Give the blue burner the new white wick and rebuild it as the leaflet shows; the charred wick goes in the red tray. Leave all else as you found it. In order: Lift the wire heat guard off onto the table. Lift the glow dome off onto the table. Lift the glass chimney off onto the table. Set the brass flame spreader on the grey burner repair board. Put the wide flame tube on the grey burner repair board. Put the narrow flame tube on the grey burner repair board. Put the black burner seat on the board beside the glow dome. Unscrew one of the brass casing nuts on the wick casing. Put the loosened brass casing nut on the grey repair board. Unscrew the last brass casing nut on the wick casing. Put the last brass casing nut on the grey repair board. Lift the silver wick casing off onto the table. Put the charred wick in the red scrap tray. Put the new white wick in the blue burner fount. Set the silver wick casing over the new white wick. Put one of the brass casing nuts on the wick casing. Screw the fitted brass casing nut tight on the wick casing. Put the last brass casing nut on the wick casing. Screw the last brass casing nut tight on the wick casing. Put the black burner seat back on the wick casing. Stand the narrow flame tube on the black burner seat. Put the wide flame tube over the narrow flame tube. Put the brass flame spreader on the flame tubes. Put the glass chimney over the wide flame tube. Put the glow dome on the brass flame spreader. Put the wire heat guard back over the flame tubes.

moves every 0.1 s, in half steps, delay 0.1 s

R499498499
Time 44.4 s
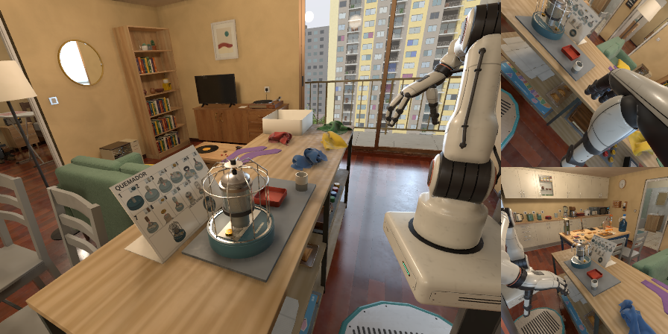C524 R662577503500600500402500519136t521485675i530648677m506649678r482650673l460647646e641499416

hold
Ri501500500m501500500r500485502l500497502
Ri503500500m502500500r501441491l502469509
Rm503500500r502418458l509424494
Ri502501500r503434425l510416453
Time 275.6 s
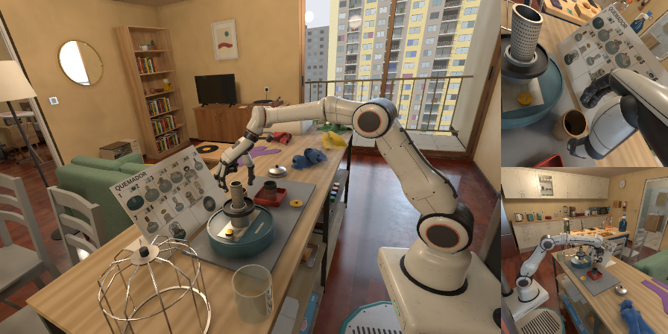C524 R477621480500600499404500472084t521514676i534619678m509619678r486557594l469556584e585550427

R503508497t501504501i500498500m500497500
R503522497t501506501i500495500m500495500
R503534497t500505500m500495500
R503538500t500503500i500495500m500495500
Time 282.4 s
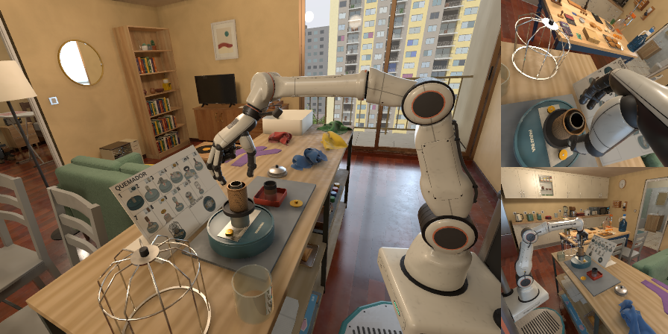C524 R483587436501600501405501468071t521520677i533612678m509612678r486559590l469556581e604536404

R575504557499470499500r500499502l501500502
R572522554499472499500r500499502l501500502
R563538549499476499500l500499502
R559556545498476496500
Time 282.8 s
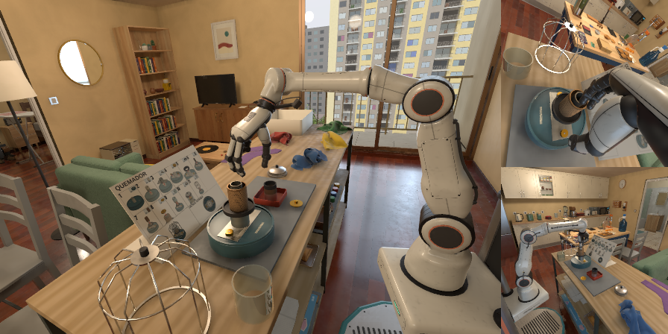C524 R498589447499600501414500449071t521520677i533612678m509612678r486557593l470556584e607535407

R560568547498476496500
R559572545500478497500
R557568544500478497500l501500500
R554564538500478497500
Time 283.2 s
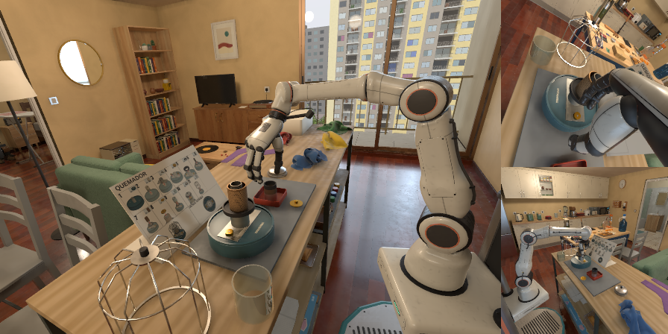C524 R510603457499600501424500435071t521520677i533612678m509612678r486557593l469555585e607536411

R551564538500480497500
R550562537500482497500
R550564537499480499500
R550562537499480499500
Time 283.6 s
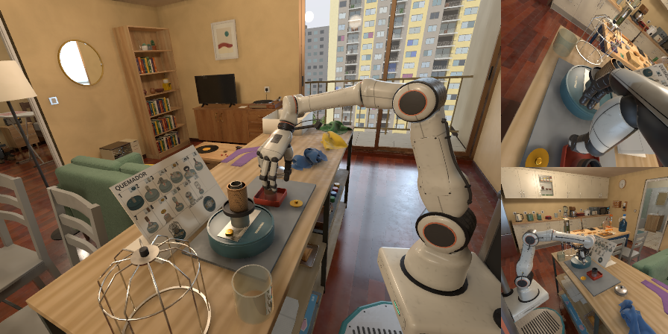C524 R521617465499600501434500425071t521520677i533612678m509612678r486557593l470555585e605538417

R551562536500480497500
R550560534500482497500
R546556533500482497500
R535544527500486497500
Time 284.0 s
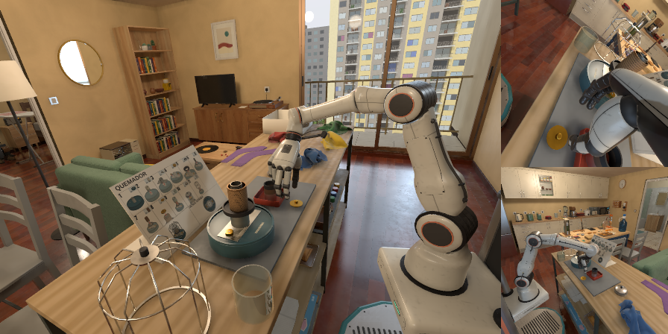C524 R530628472499600500445499417071t521520677i533612678m509612678r486557594l470555585e604540422

R525530517501490499500
R513514509
hold
hold
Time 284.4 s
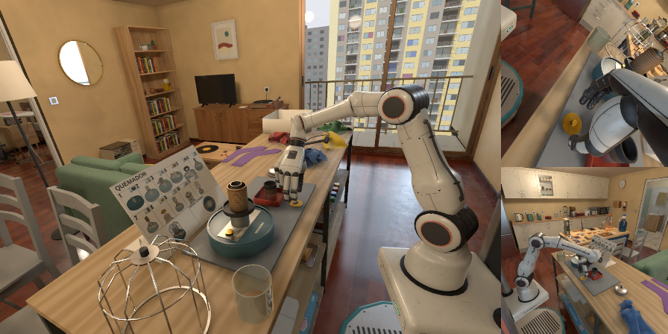C524 R536636477499600500451500413071t521520677i533612678m509612678r486557594l470555585e603542426

hold
hold
R501510499t500503500i500497500m500497500
R504522498t500505500i500495500m500495500
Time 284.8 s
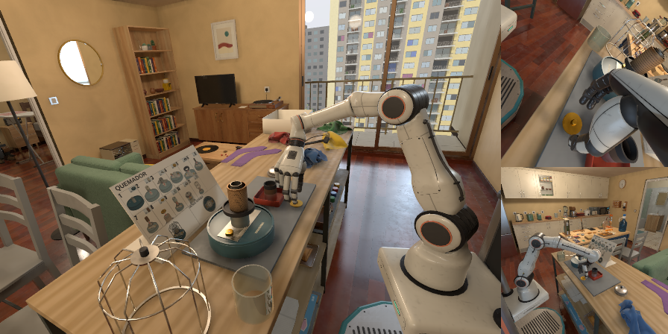C524 R536636477500600500451500413071t521520677i533612678m509612678r486557593l470555585e603542426

R504532498t500505500i500495500m500495500
R503536497t500505500i500494500m500495500
R501532499t500505500i500494500m500495500
R501524499500500500500t500505500i500494500m500495500
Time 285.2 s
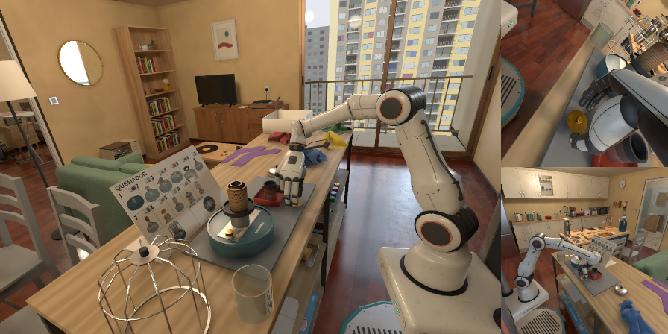C524 R536643476500600500451500413057t522527677i533605678m509605678r486557594l470555585e602543428

Rt500505500i500494500m500495500
R501502499t500505500i500494500m500495500
Rt500501500i500499500m500495500
Rt500504499i500497499m500499499
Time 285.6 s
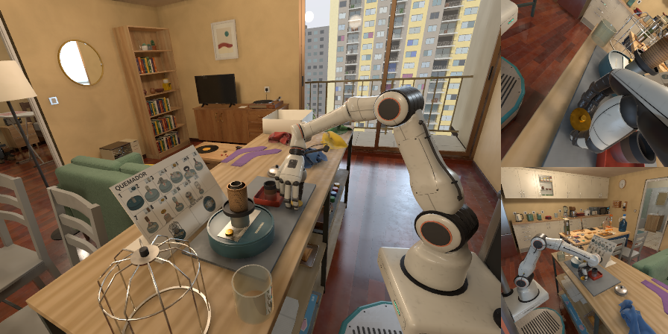C524 R536645476500600500451500413049t522530677i534600679m509599678r486557594l470555585e601543429

Rt500510498i500495499m500497499r500500498l500500498
Rt501515497i499492498m500495498r500500496l501500496
Rt501516497i499491498m500494498r500500496
Rm500493498r500500496l501501496
Rr500500496l501501496
